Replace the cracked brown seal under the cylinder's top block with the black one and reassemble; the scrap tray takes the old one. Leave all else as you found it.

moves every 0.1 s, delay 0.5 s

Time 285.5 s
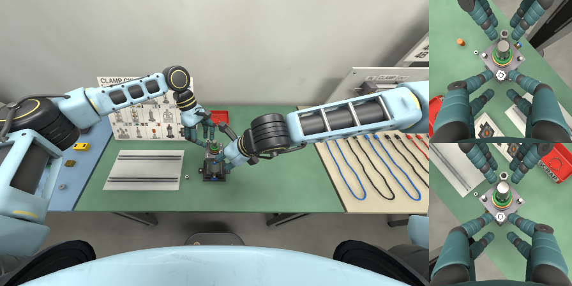C554 R509613314464590525557500582022t519481631i519519631m481519631r481481631e598539291 L489613331536590474442500419023t519520631i519480631m481481631r481519631e412561299 E500554

Rt500502499i500497499m500497499r500503499 Lt499500500i500501499m500500501r500500501
Rt500506497i500491496m500490495r500509496 Lt499497499i500508497m500506498r500494498
Rt500512494i500482491m500482490r500517491 Lt500491496i500518492m500515493r500485493
Rt500515493i500478488m500479488r500520489 Lt500485493i500525487m500523488r500477488
Ri500479489m500484491r500516491 Lm500517490r500482490
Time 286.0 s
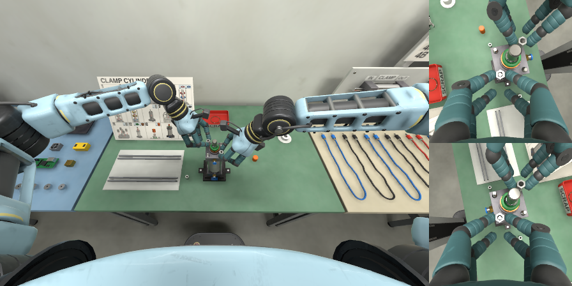C554 R509612316455589510522500598012t519486631i519514631m481513631r481486631e603541287 L488612330544589490479500402012t519514631i519486631m481486631r481514631e400559292 E500554

R499499496500511500500t499515494i500478489r500516492 L501499501500511500500t500485494i500525487m500517491r500483491
R498500493500532499500 L502500505500532500500
R496500489500550499500 L505500508500551500500
R493500489500562500500 L507500509500562500500t500486493
R491500490500566501500 L510500508500565500500e565499526
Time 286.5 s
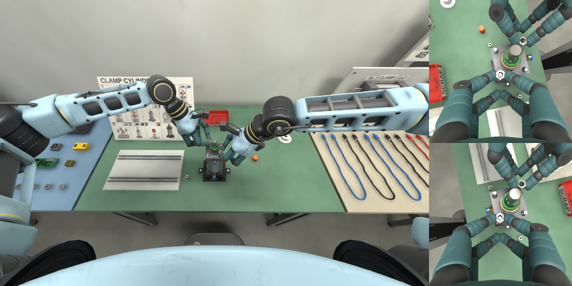C554 R509612316455589510521500598007t519488630i519511630m481504627r481494627e603541287 L488612330544589490479500402007t518512630i519488631m481494628r481505628e400559292 E500554

R489500492501567501500 L512500506500566500500
R490500494502555501500t500507497i500488495m500492496r500508496 L510499503500555500500t500493497i500513494m500509496r500491496
R493500496502534501500t500501500i500501500m500499500r500500499 L507499501501534500500t500500501i500499500m500500499r500500499
R499500498501504500500t500498500i500502500m500502500r500498500 L501499498501504500500t500502500i500498500m500498500r500502500
R505500501500473500500t500496500i500504500m500504500r500496500e528499486 L495499496501473500500t500504500i500496500m500496500r500504500
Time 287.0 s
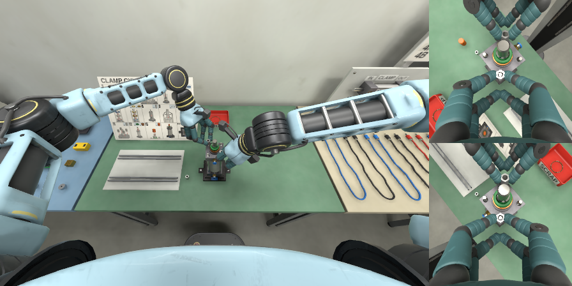C554 R508612314469590531569500572007t518488630i519512630m481505627r481494628e599538290 L489613332532589468430499429007t519511630i519488631m481495628r481505628e411561299 E500554

R509500503499451500500t500496500i500504500m500504500r500496500 L491500494501450500500t500506500i500494500m500493501r500508501e448502488
R511499506500440500500 L489499492501439500500t500506501m500491502r500509502e436500480
R510498507500435501500t500498500m500507501r500495501 L490499490500435500500t500503501m500492502r500508502e437499475
R508499509500434501500t500498500i500502500m500508502r500494502e533513479 L491499488500433499500m500494501r500506501e440496472
R505498510501445502500t500503501i500497501m500501503r500499503e520515488 L494498488499444498500t500495500i500505500m500502501r500498501
